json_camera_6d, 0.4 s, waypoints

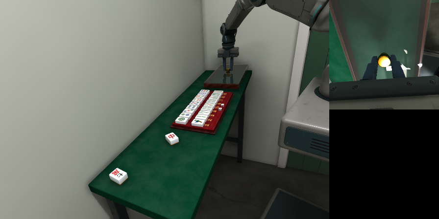R 382 -246 1165, 14 89 44, 87 10 -48, 27. Camera 421, -14 -89 -44
{"arm": {"position": [0.382, -0.246, 1.165], "rotation": [0.467, -0.452, 0.760, 0.874, 0.101, -0.476], "gripper": 0.027}}

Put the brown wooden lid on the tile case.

{"arm": {"position": [0.361, -0.268, 1.122], "rotation": [0.466, -0.452, 0.761, 0.874, 0.100, -0.476], "gripper": 0.016}}
